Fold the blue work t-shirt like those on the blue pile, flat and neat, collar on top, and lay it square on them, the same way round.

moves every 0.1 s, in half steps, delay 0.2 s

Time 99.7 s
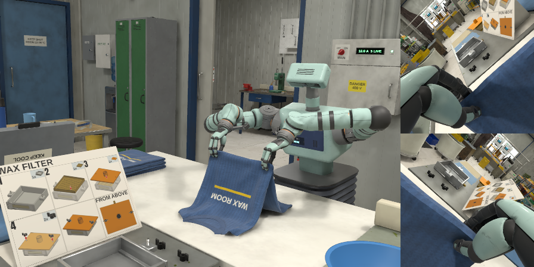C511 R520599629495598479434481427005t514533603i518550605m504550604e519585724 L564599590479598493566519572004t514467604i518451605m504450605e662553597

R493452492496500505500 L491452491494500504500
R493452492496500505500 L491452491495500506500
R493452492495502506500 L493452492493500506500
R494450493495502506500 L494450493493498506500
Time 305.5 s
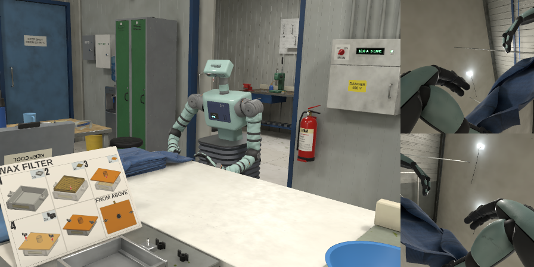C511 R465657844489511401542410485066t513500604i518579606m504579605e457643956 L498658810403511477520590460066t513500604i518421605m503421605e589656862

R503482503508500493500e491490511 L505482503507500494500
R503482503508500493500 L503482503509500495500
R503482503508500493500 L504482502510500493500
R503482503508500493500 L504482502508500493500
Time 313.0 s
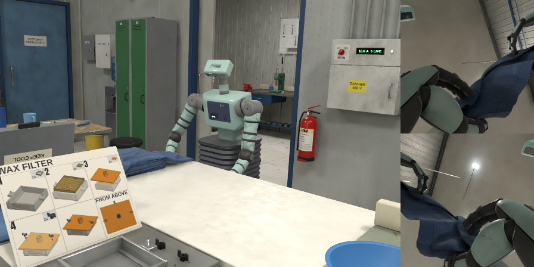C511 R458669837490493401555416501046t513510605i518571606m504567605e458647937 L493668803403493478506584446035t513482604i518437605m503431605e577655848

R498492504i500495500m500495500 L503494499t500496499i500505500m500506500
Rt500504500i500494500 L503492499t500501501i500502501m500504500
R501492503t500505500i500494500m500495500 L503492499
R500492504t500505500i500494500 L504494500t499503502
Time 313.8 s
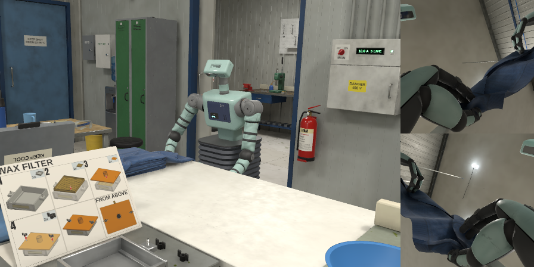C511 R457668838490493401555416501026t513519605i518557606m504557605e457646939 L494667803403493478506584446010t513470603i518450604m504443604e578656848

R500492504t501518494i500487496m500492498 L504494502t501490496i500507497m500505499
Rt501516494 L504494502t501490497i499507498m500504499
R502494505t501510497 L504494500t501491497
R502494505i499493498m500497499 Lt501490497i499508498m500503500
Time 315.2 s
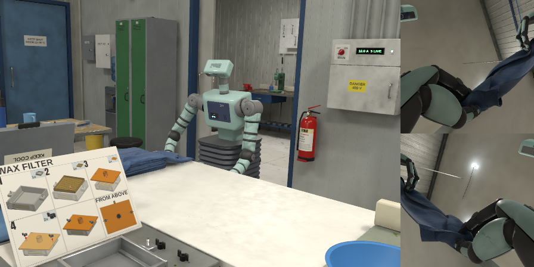C511 R456666839490492401555416501001t514533603i518546605m504546604e456646941 L495666802403492478505584446001t514466603i518453605m503451604e579656848

hold
Lt501486494
hold
Li499512495
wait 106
Rt501514495
hold
Ri498489496
R501496503m500495498 L501496503501500498500
R504492506503500499500i498488495 L504494506502498496500
R507488510506500496500t501514494 L507490508504498495500
R509484513510500493500t501515494m500495498 L512486512508500493500
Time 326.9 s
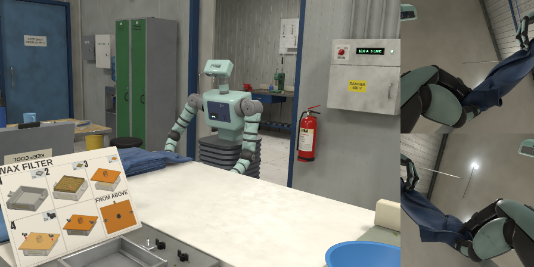C511 R456666840490493401555416501001t514533603i518547605m503546604e456646941 L495665802403493478506584446001t514465603i519453605m503451604e579656848

R513480515510500492500i500488495 L513482515509500491500
R514476517513502491500 L514478517511498490500
R514474517516502490500m501495498e491486544 L514476517513496486500
R512474517517502488500e490484541 L514476517514496484500
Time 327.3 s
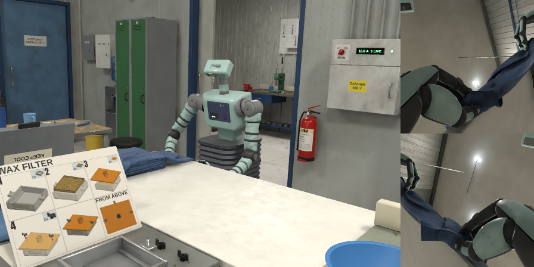C511 R459663842489501401550414494001t513533603i517546605m503546604e455644948 L497663805403501477512586451001t514465603i519453605m503451604e583656854

R511474514517502488500 L513476515516498485500
R510474511517502488500i499488495 L512476512516498485500
R508476510517502488500 L510476511514496484500e535494514
R507476508517504488500 L508476510514496484500e546494501
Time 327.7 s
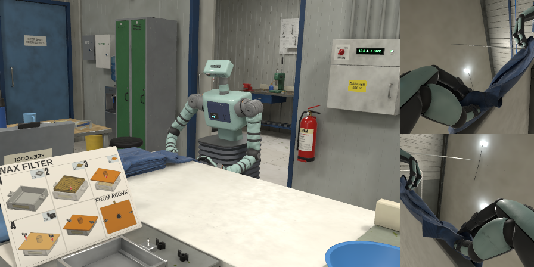C511 R461659846488515402542411481001t514533603i518546605m504546605e454641958 L500659808404515475524589462001t514465603i519453605m503451604e590656862

R506476507518504489500m500495498 L508476510514498484500e551492490
R506476507518504489500 L508476510514498484500e555490481
R506474507517504488500 L508474510514496484500e556488473
R506474507517502488500i499488495 L508474510514496484500e547488473
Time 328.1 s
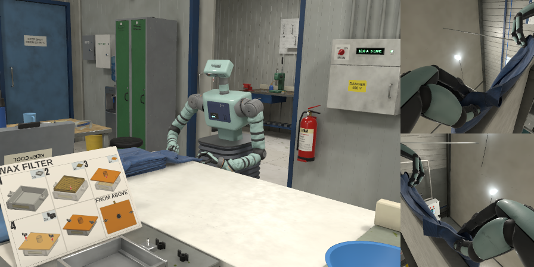C511 R462654847488530405533411467001t513533603i517546605m504546605e454639964 L501654811408530475537589472001t514466603i519453605m503451604e600655864

R506472507518502489500m500495497 L507474508514498484500e538488476
R506472507518504489500 L507472508514498484500
R506472507518504489500 L507472508515496483500
R506472505518504489500 L507474508515496483500e554468417
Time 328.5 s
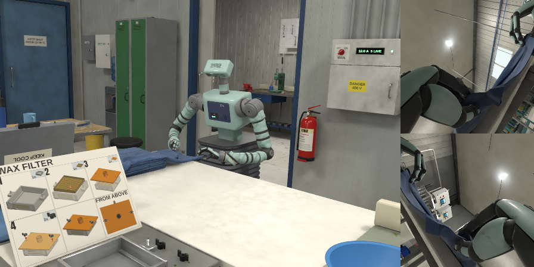C511 R463650849489544411524414454001t513532604i516546605m504545604e456637969 L503650812413544477549586483001t514466603i519453605m503451604e611652858

R505470504517504488500 L507470510513498486500e535474434
R504472506517502488500 L505466509512498488500e501498494
R504474506516502490500 L503470508513498486500e477516536
R502476505512504492500 L504476506510496487500e472518538
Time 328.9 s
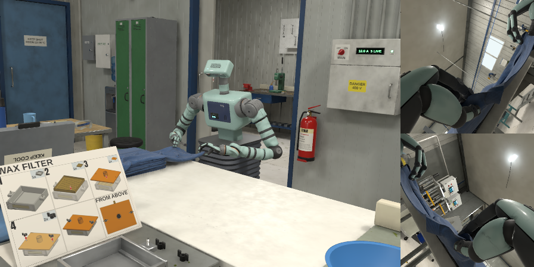C511 R464644850492557418514420442001t512532604i515546605m503545604e464641972 L504644814420557481559580492001t514466603i519453605m503451604e621646844

R502480505511504494500 L505482504509496489500e478516525
R503486503509502495500 L505488503508498493500e483510514
R502490501506500496500 L504490502504500495500
R502492501503500499500
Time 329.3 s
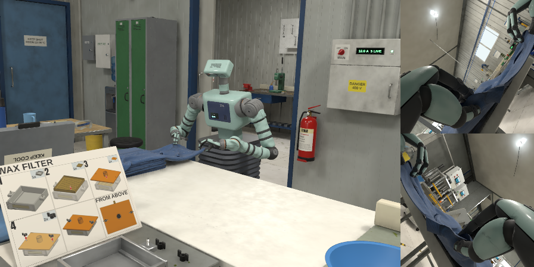C511 R464640851494565425509425434001t512532604i515546605m503545604e470644970 L505640816426565484566575500001t514466603i519453605m503451604e616649850

L502496501
hold
hold
hold
hold
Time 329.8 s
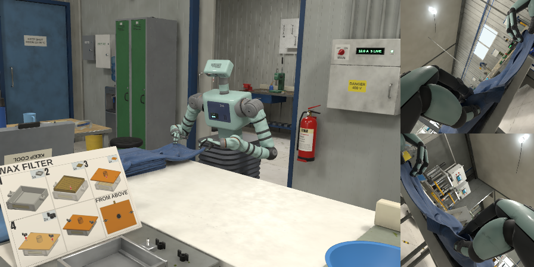C511 R464640851494567426508426433001t512532604i515546605m503545604e471645969 L505640816427567485567574501001t514466603i519453605m503451604e615650851

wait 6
R497484497500502500500 L497482497500496500500
R493468492500506500500 L493468492500494500500
R486456487499510502500 L486456487498490499500
R483448484500512500500 L483448484500488500500
R482454481502514492500 L484454482509486500500e443514496
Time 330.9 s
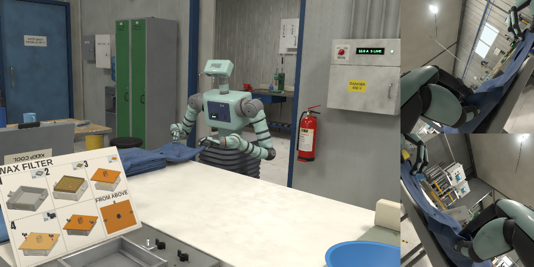C511 R463637850493567426506426433001t512532604i515546605m503545604e472646967 L504637815427567483567574502001t514466603i519453605m503451604e612651852

R482466481500516480500 L485466480519484502500e451510493
R485474484500518476500 L487474481525482503500e458508492
R487480485501518474500 L487478485525482503500e459506492
R489482486501516474500 L489482486525482503500e464504492
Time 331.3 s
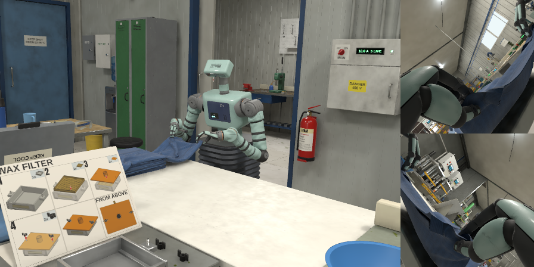C511 R459628846490568427494427432001t512532604i515546605m503545604e476651956 L500628810429568481566573515001t514466603i519453605m503451604e600655851

R488484488501516474500e517510453 L489484486525484503500e466504493
R487486485501518474500i501488495e504504458 L489486486525484503500e465502490
R487486485501518474500t503517493e496500461 L487486485528482502500e464500488
R486486483501516474500e490498460 L484486482528482502500e462498482
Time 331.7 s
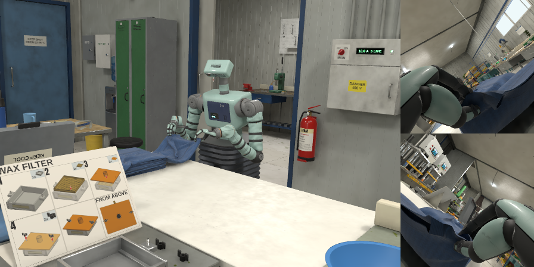C511 R456624843495570429471431434001t512532604i515546605m503545604e481655944 L497624807430570485562569537001t514466603i519453605m503451604e592656849

R481484478503516475500e479496455 L481484478526484501500e459496474
R475482473511512476500e453488443 L477482474523490493500e451490449
R469482466520506481500e429476434 L469480466521494483500e443478419
R462480458524504482500e417462427 L460480457521496479500e442464396
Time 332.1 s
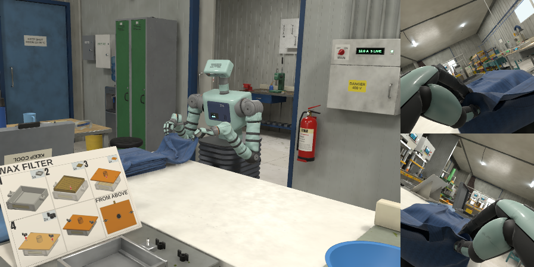C511 R453622838500572430450440438001t512532604i516545605m503545604e479655935 L494622802431572491555560559001t514466603i519453605m503451604e583655845

R456478453525504483500e427456420 L458480452519496478500e440456402
R459480455524502487500 L460480453516498479500
R465482462518502489500 L464482459515498483500
R473486472513502491500 L473486472510498487500
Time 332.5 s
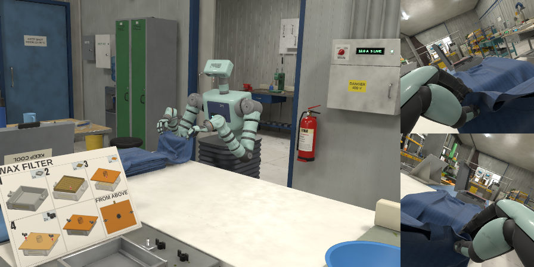C511 R444619829509582443440459431001t512532604i516545605m503545604e463647919 L485619793442582501560541569001t514466603i519453605m503451604e571648825

R481488480509500495500 L482488483506498492500
R491492491505500498500 L491492491
R498494499 L499496497501500498500
hold
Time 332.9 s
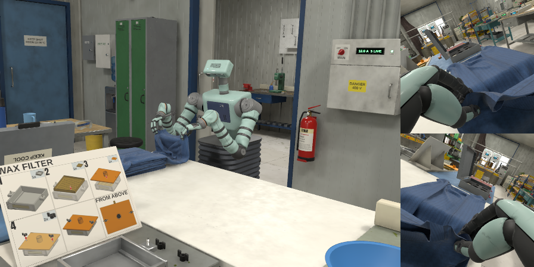C511 R438617822515587453437472428001t512532604i516545605m503545604e456640909 L479617786451587508563528573001t514466603i519453605m503451604e560641817

hold
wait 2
L501496503
hold
hold
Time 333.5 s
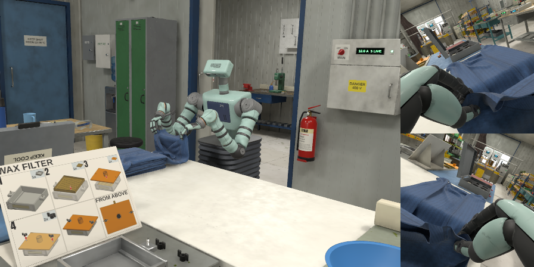C511 R438616822515587454437473428001t512532604i516545605m503545604e456640908 L479616786452587509563527573001t514466603i519453605m503451604e560641816

hold
L501496503
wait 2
B507500500
B520500500
B534500500
B543501499
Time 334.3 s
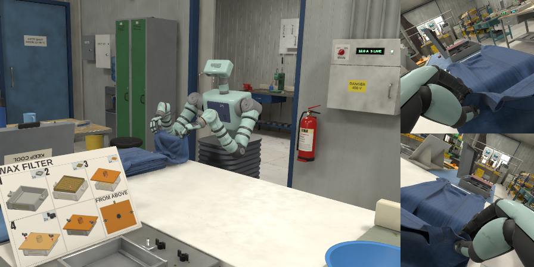C511 R437616822515587453437472428001t512532604i516545605m503545604e455640907 L478616786452587508563528573001t514466603i519453605m503451604e559641816

B546501499
B541500500
L509490509 B530500500
B514500500
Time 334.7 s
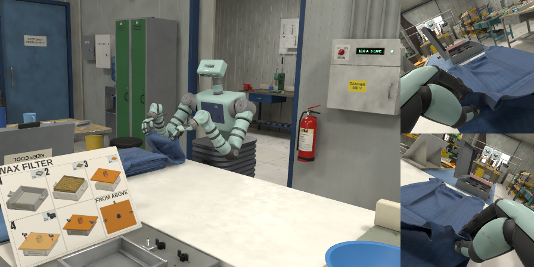C511 R425617808516587454436473428001t512532604i516545605m503545604e444640894 L466617772452587509563527573001t514466603i519453605m503451604e547640803

L510488511499500502500
B500500500
B501500500
B503500500
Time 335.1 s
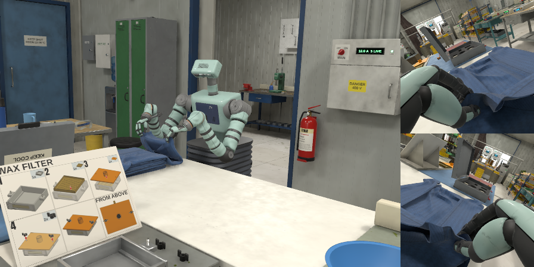C511 R420616802515587453436473428001t512532604i516545605m503545604e439640888 L461616766452587509563527573001t514466603i519453605m503451604e542641797

B504500500
B505500500
B506500500
B506501500
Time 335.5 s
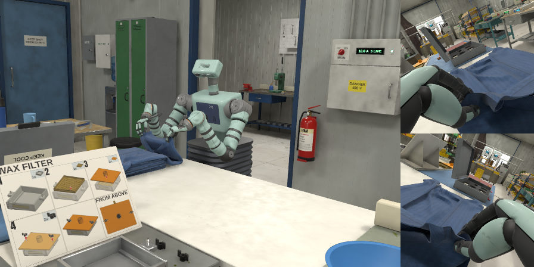C511 R419617801515587454436473428001t512532604i516545605m503545604e437640887 L460617765452587509563527573001t514466603i519453605m503451604e541641796

B507501500
B508500500
B508500500
B509500500
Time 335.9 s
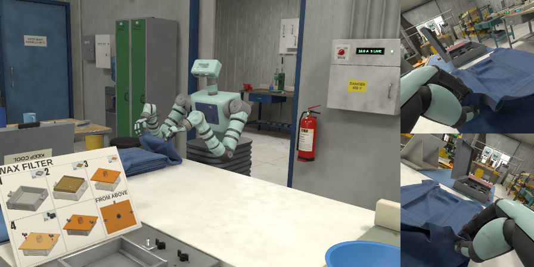C511 R418616800515587453436473428001t512532604i516545605m503545604e436640885 L459616764452587509563527573001t514466603i519453605m503451604e540641794

B510500500
B510500500
B510500500
B510500500
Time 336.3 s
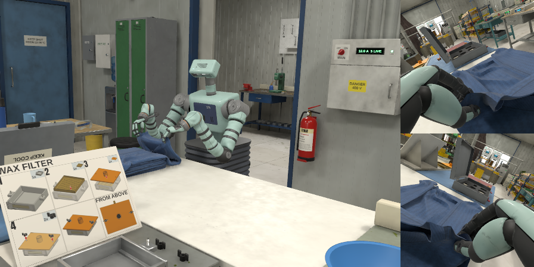C511 R415616796515587453436473428001t512532604i516545605m503545604e433640882 L456616761452587509563527573001t514466603i519453605m503451604e537641791

B510500500
B510500499
B511500499
B511500500
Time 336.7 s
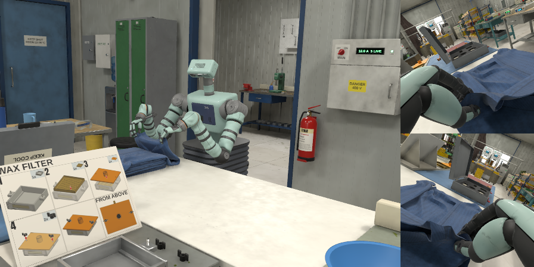C511 R412616793515587454436473428001t512532604i516545605m503545604e431640879 L453616757452587509563527573001t514466603i519453605m503451604e534641788

B511500500
B510500500
B510500500
B509500500
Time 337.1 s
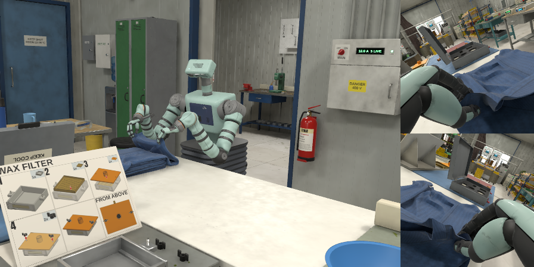C511 R409617790515587454436473428001t512532604i516545605m503545604e427640876 L450616754452587509563527573001t514466603i519453605m503451604e531641784

B509501500
B508501500
B508500500
B507500500
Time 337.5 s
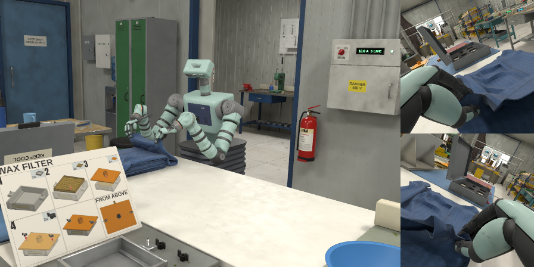C511 R406616787515587453436473428001t512532604i516545605m503545604e425640872 L447616751452587509563527572001t514466603i519453605m503451604e528641781

B506500500
B506500500
B505500500
B504500500
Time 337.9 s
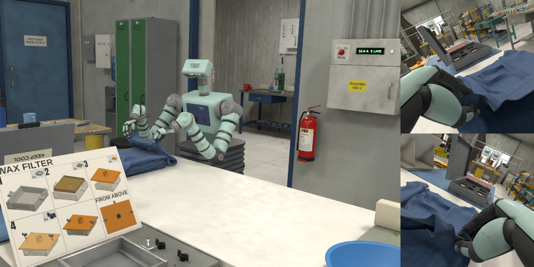C511 R404616784515587454436473428001t512532604i516545605m503545604e422640869 L445616748452587509563527572001t514466603i519453605m503451604e525641778

B503500500
B502500500
hold
hold
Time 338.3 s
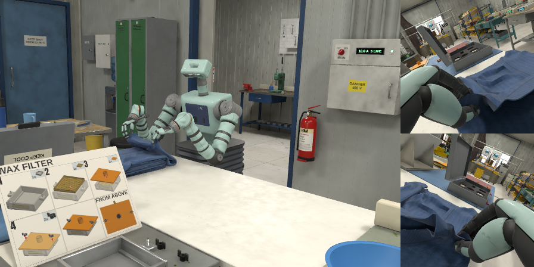C511 R403616783515587454436473428001t512532604i516545605m503545604e421640868 L444616747452587509563527572001t514466603i519453605m503451604e525641777

hold
hold
hold
hold
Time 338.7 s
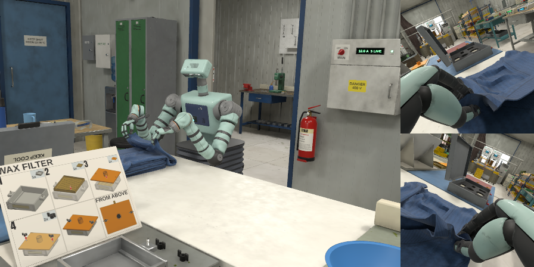C511 R403616783515587454436473428001t512532604i516545605m503545604e421640868 L444616747452587509563527572001t514466603i519453605m503451604e525641777

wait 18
R498496499503500499500 L498496499501500498500
R495496496504500495500 L495496496504500495500
R492496490507500494500 L493498490508500493500
R488498488510500492500 L489498486509500491500
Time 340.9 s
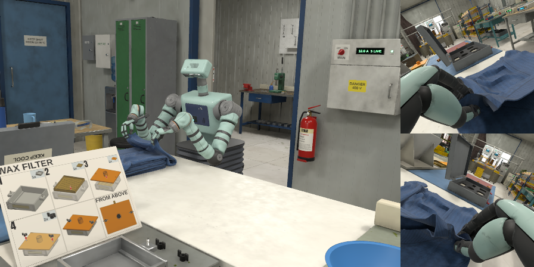C511 R402616782516588455436474428001t512532604i516545605m503545604e421639868 L443616746453588510564526573001t514466603i519453605m503451604e524640777

R485496484513500491500 L486496483512500488500
R484496482516500490500 L485496480513500486500
R484496482517500488500 L485496480513500486500
R482496481517500488500 L485496480513500486500
